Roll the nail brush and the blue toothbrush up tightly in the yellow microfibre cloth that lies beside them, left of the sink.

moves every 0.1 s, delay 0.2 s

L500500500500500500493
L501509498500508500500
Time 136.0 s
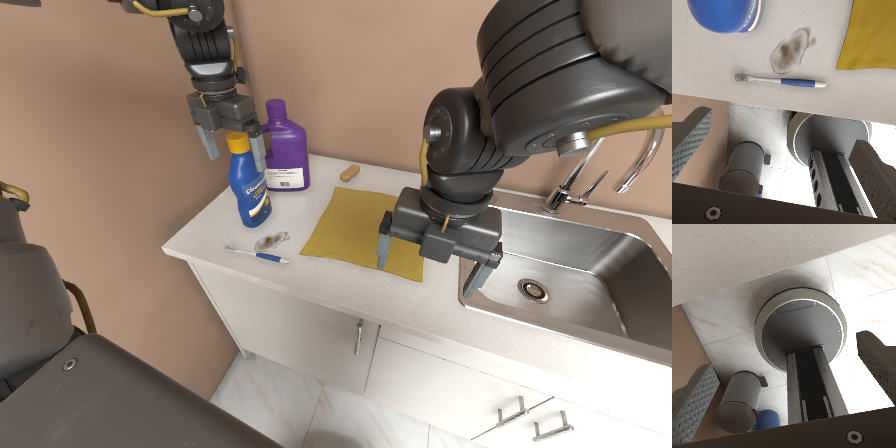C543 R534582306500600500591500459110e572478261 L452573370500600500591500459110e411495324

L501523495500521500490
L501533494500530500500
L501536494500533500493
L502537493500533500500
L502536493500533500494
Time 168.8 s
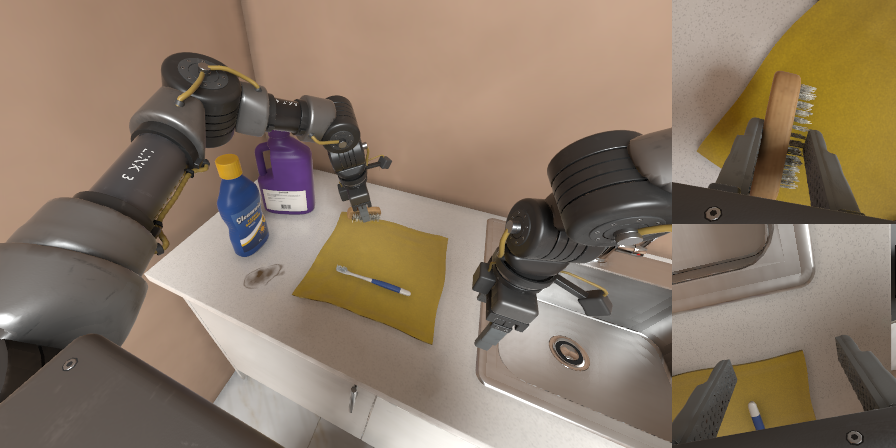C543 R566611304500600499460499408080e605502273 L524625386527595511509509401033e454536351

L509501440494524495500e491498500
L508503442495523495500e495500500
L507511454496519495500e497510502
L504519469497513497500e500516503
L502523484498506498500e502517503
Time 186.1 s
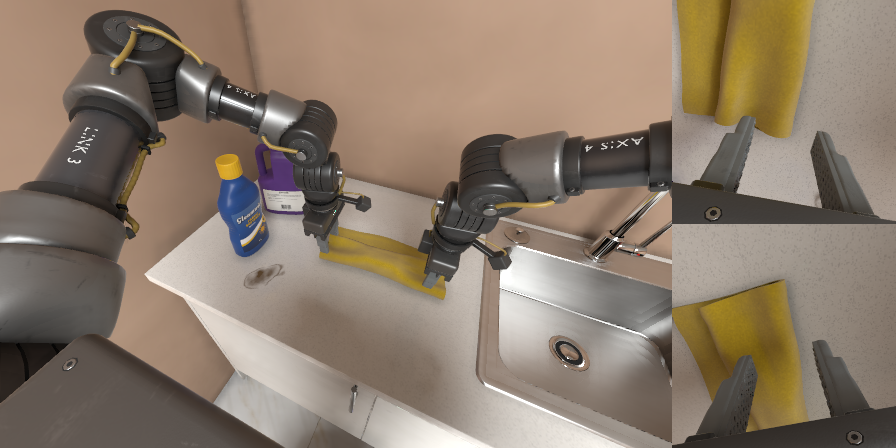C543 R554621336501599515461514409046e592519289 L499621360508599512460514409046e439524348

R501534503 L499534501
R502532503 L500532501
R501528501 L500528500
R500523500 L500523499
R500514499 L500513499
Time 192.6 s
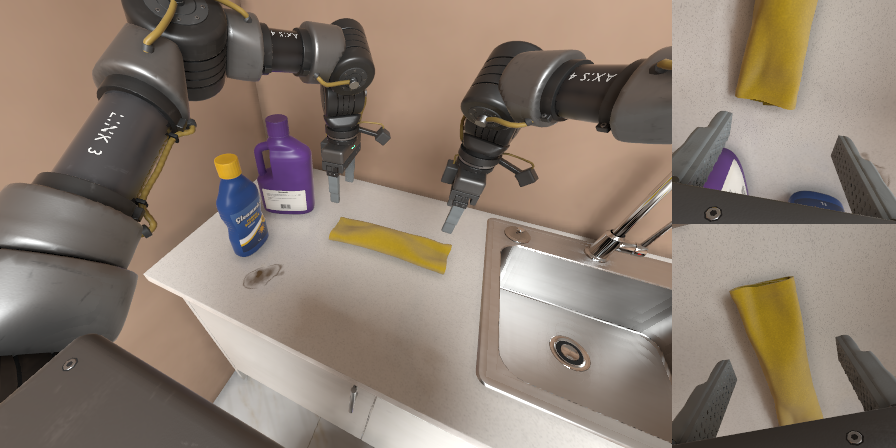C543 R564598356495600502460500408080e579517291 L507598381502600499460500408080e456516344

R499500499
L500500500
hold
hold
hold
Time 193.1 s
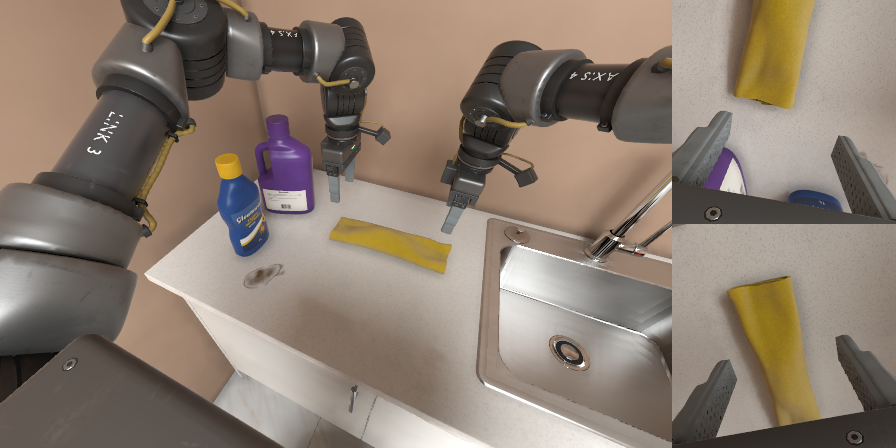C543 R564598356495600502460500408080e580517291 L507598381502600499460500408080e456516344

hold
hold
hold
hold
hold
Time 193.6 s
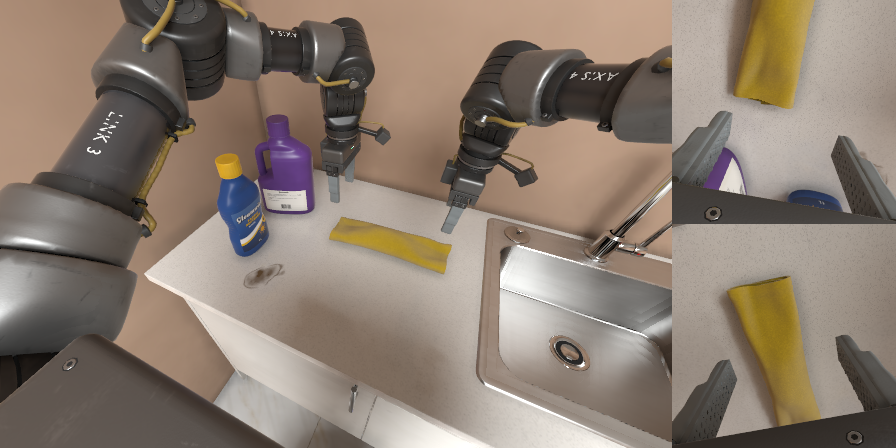C543 R564598356495600502460500408080e580517291 L507598381502600499460500408080e456516345

hold
hold
hold
hold
hold
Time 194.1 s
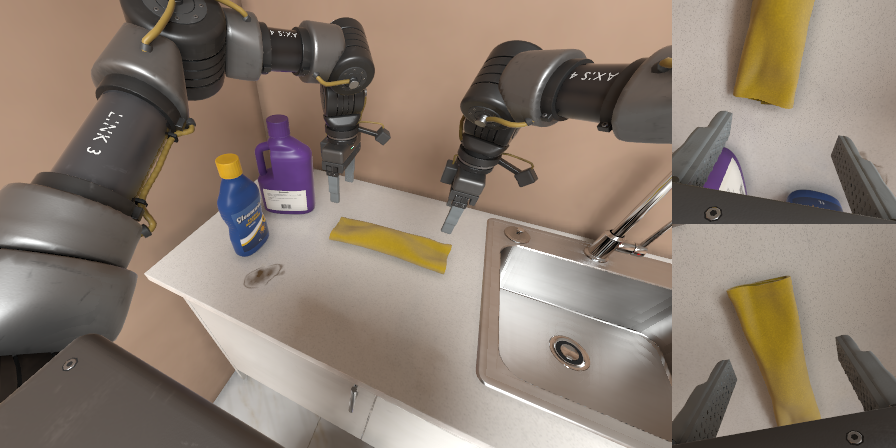C543 R564598356495600502460500408080e580517291 L507598381502600499460500408080e456516345

hold
hold
hold
hold
hold
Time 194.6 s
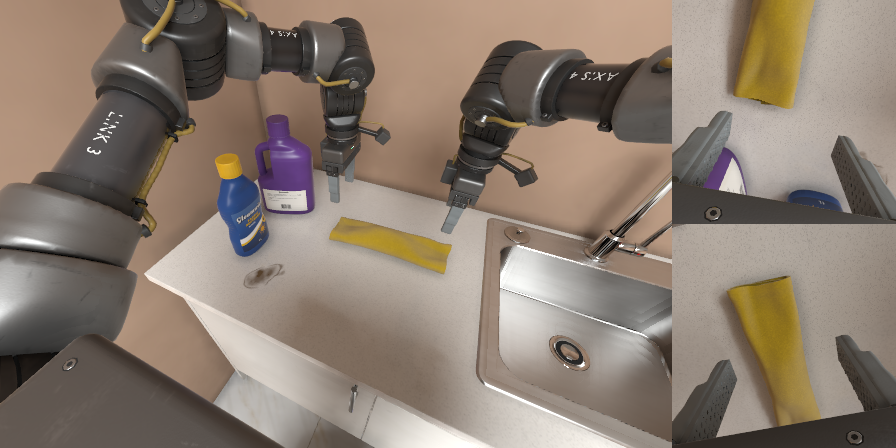C543 R564598356495600502460500408080e580517291 L507598381502600499460500408080e456516345

done
